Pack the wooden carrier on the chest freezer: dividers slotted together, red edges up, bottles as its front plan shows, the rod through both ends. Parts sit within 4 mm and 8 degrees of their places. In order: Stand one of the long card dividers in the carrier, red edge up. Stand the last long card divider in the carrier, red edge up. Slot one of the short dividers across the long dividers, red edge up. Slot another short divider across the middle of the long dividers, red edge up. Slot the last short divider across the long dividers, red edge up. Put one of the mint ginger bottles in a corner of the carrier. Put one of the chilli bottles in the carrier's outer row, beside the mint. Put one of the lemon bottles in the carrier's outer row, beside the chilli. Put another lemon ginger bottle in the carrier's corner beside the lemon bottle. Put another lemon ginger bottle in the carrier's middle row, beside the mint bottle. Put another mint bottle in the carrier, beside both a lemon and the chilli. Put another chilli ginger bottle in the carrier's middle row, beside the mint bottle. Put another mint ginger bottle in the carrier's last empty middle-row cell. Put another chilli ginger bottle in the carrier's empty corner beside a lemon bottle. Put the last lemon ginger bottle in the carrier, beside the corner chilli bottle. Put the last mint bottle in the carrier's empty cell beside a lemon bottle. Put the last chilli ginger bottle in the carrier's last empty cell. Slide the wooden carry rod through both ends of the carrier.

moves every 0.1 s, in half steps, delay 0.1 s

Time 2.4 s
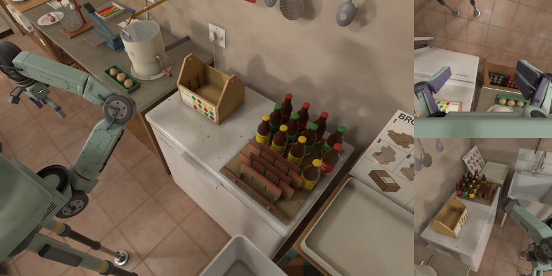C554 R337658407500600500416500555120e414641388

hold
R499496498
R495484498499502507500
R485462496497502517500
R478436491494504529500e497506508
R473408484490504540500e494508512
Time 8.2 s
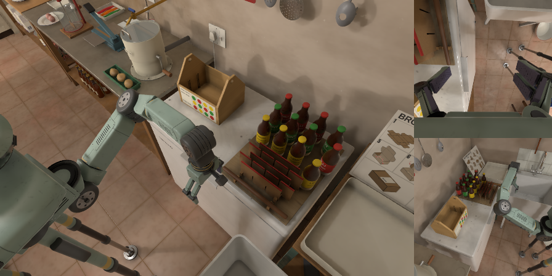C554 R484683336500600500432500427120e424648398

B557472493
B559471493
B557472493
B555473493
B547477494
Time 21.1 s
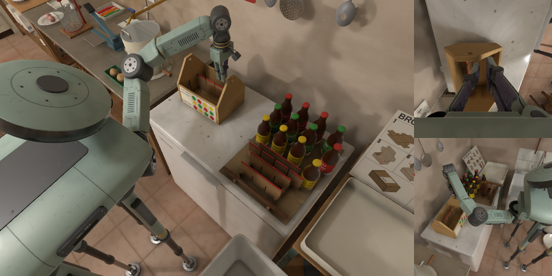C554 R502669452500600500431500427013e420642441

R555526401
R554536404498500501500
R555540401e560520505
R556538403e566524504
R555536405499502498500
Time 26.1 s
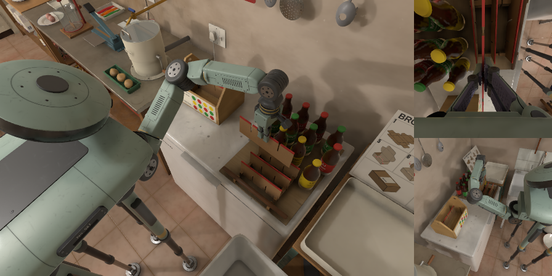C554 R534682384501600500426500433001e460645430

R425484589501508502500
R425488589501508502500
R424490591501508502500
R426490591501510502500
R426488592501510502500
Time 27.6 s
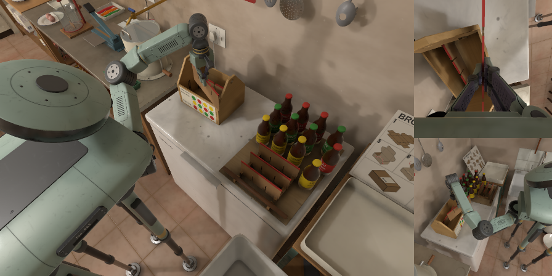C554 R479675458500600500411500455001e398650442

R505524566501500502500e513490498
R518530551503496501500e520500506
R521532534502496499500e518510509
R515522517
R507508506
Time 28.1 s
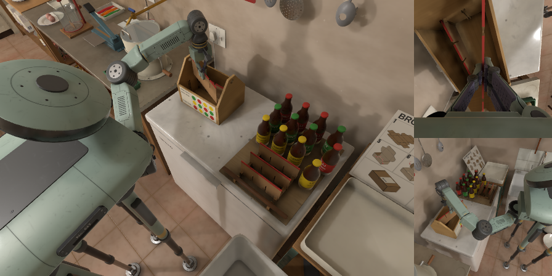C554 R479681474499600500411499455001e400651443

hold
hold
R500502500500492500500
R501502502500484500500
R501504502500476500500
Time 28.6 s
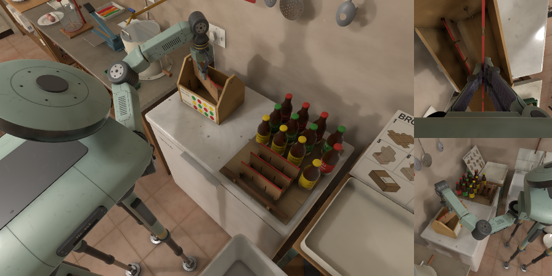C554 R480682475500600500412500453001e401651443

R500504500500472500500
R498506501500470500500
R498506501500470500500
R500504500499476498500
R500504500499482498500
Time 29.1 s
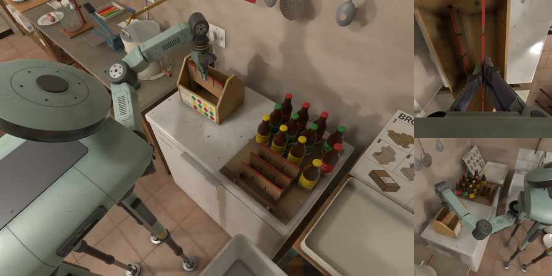C554 R480684475500600500426500433001e400650443

R500512500500490500500
R500522500
R500528500
R500530500
R500540500
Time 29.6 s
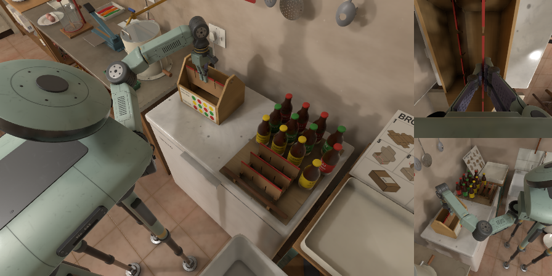C554 R480688475500600500432500427001e399652443

R500552500
R500562500
R500564500
R500558500
R500546500
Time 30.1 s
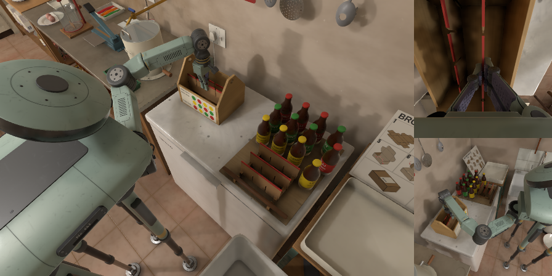C554 R480702475500600500432500427001e396658445

R500536500
R500526500
R500514500
hold
hold
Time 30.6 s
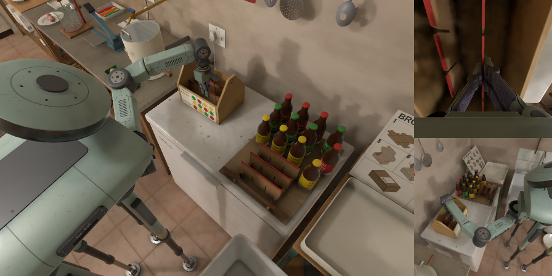C554 R480710475500600500432500427001e395662446

hold
R500500500500500500510
R500500500500500500507
hold
hold
R500486500
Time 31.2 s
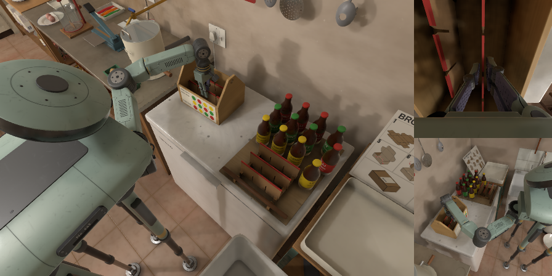C554 R480710475500600500432500427013e395662446

R500460500
R502444495
R503442488
R506452471
R511466444
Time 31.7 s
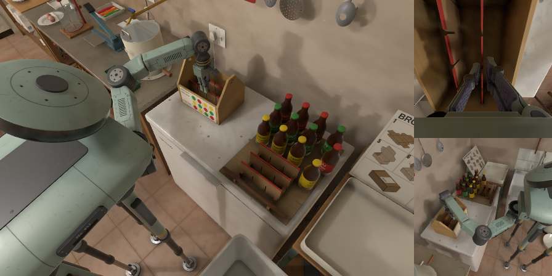C554 R480700474500600500432500427013e396657445

R514476418
R516480399
R518482394
R522484392498502501500
R530486391
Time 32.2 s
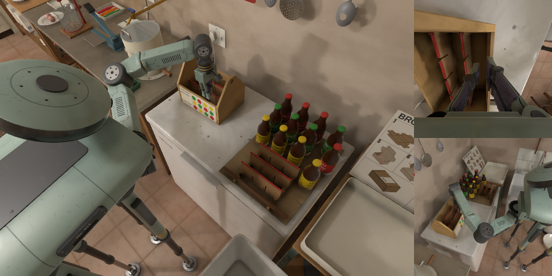C554 R484693453500600501432501427013e396651442

R537492396
R544498397e554500512
R551502396e567506515
R553506397500502500500e573500510
R553506402e582506510
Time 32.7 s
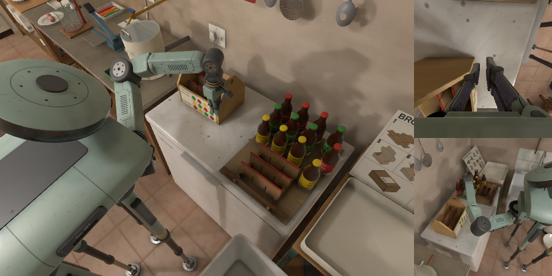C554 R494692425500600500431500427013e407648443

R554504399e587504505
R554506399497502499500e589496496
R553506402e597508494
R553504402e600508488
R551504403e595498477
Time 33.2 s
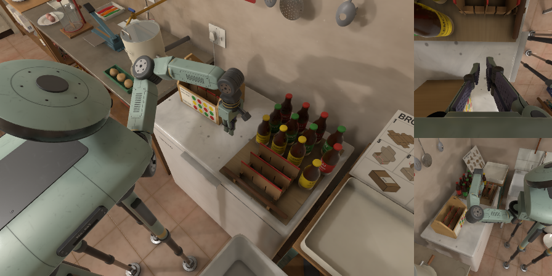C554 R507693399500600501430500429013e431648443

R551504403e603510474
R554504399e605512466
R553508402499502498500
R553506402
R551504403e595516448
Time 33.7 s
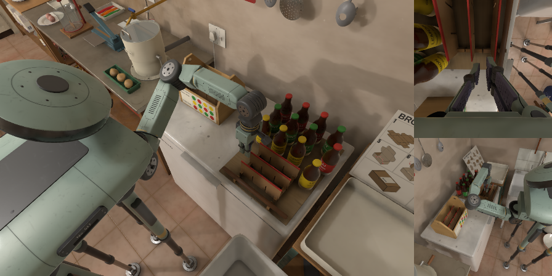C554 R521695373499600500430500429013e457649434

R544506420e586526453
R531514443
R516514468
R507508488
hold
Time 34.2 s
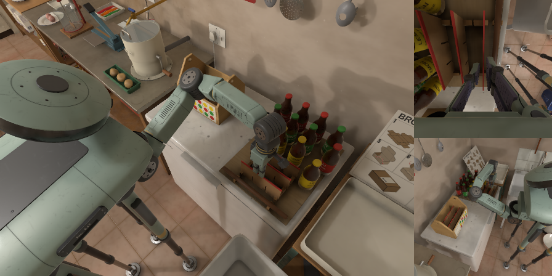C554 R531697354500600501430500429013e475651423

hold
hold
R497518499
R497536499
R498548501
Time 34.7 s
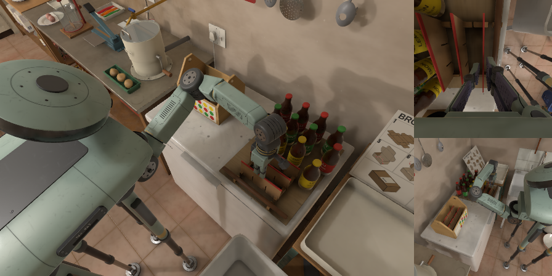C554 R531698354500600500429500429013e475652423

R501546502
R500538500
R500530500
R500516500
hold
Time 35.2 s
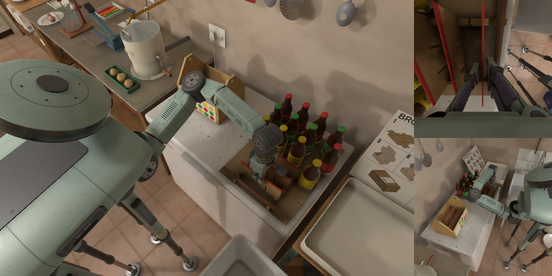C554 R531709354500600500429500429013e476657425

hold
R500500500498500501487
hold
hold
hold
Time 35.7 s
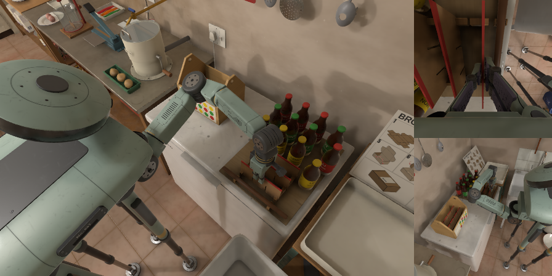C554 R531710354500600499429500429003e476657425

hold
hold
hold
hold
hold
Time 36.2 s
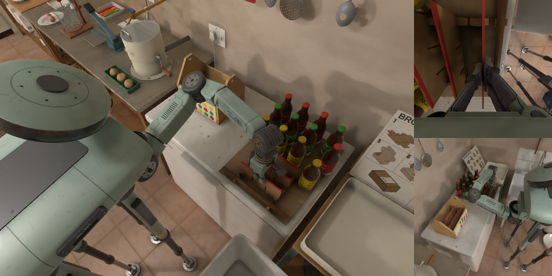C554 R531710354500600499429500429001e476657425

hold
R500474500
R501446502
R509428509
R517428518
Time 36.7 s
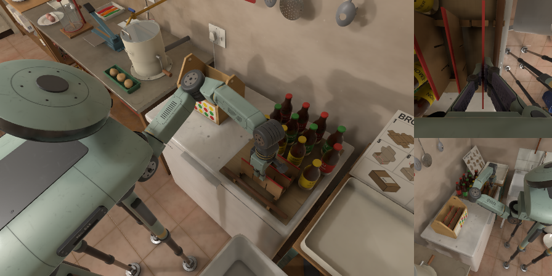C554 R531703354500600499429500429001e475655425

R518428520
R511434519500498500500
R496442524500494500500
R480452534500490500500
R460468552500484500500
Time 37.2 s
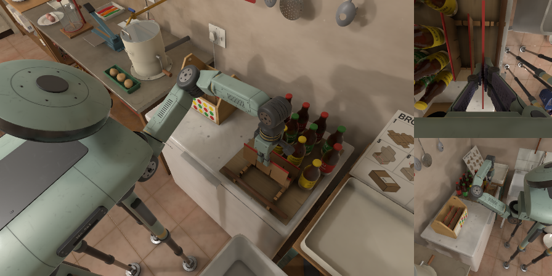C554 R533685360500600499432499427001e473648423

R447480570500480500500
R436484584501476502500
R432482590501474502500
R432478590501472502500
R433478587501474502500
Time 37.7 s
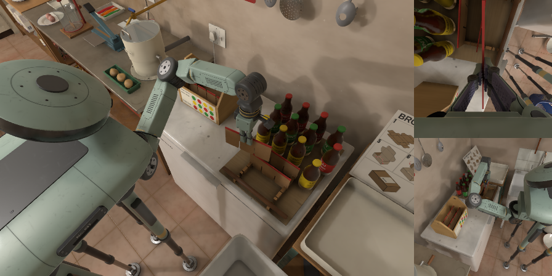C554 R518679380501600499448500415001e454646434

R433480587501474502500e412510533
R433482587501472502500
R431482588501472502500
R432482590501474502500
R434484589501474502500
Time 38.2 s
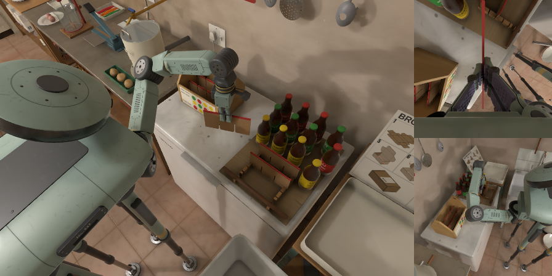C554 R500674403501600499470500405001e429648443

R434484589501474502500e406498498
R431482588500472500500e400486485
R430478586500472500500e408492484
R434480589501474502500e422498486
R439486591501474502500e426484475
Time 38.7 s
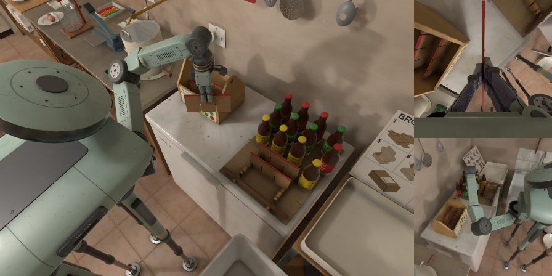C554 R482669426501600499494499400001e404648442

R447492598501472502500e437484474
R456498603503470501500
R474510608503470501500
R487518612502470499500
R501524610500470500500
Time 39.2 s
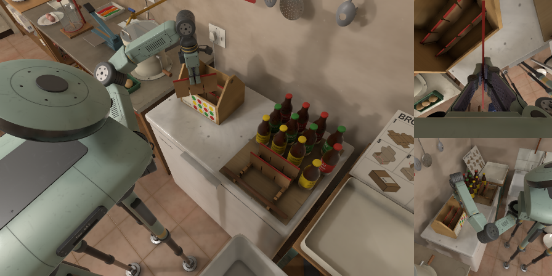C554 R471669453500600499520499402001e391647438

R509528608503472501500
R512530600503474501500
R511526590502476499500
R509522580502478499500
R508518569503482501500
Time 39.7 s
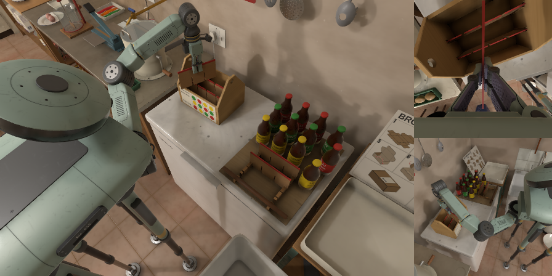C554 R472675479500600499543499410001e397650442

R509516557503486501500
R508514549502488499500
R506510531502492499500
hold
hold
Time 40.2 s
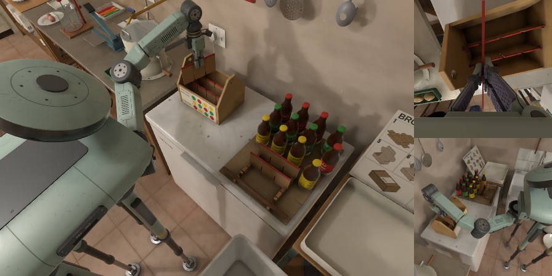C554 R473679492500600499553499415001e404651444

hold
R502510499500496500500
R504518498500490500500
R504520498499486498500
R502516499499482498500
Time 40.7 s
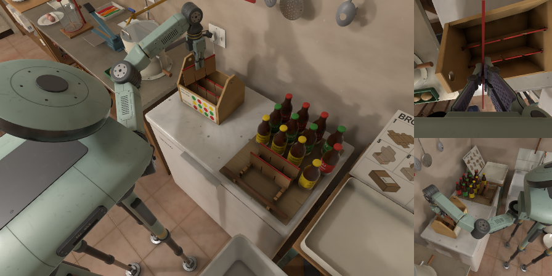C554 R474681491500600500557500418001e404652444

R500512500500478500500
R502508499500474500500
R502506499502478499500
R500506500500484500500
R498514501500492500500
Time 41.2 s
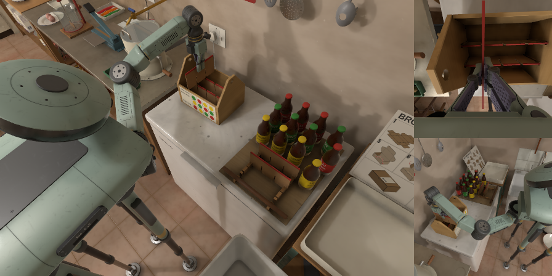C554 R474684491501600501572500430001e402653444

R500522500
R500528500
R500530500
R500542500
R500552500
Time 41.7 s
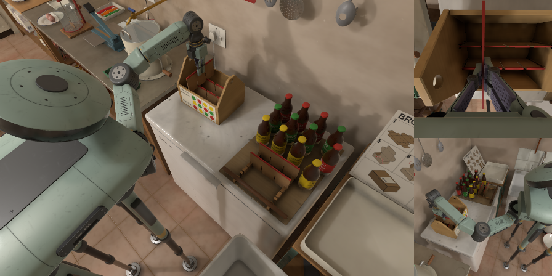C554 R474690491501600500573499432001e400655445

R500562500
R500564500
R500558500
R500548500
R500536500
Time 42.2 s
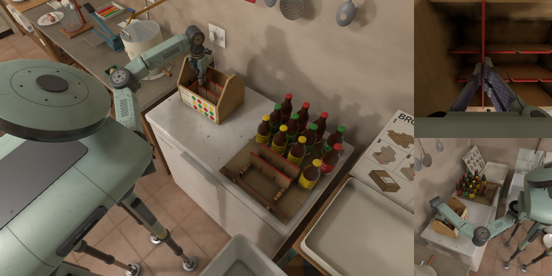C554 R474706491501600500573500432001e397662447

R500526500
R500516500
hold
hold
R500500500500498500510
R500500500500498500507
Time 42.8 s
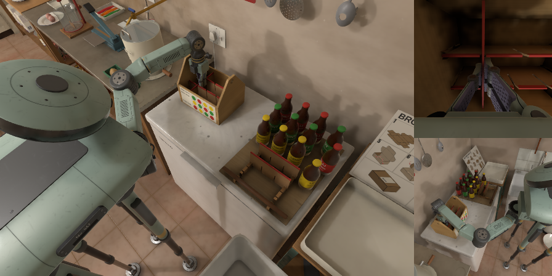C554 R474710491501600500573499432001e396665447

hold
hold
R500486500
R500460500500502500500
R503442496
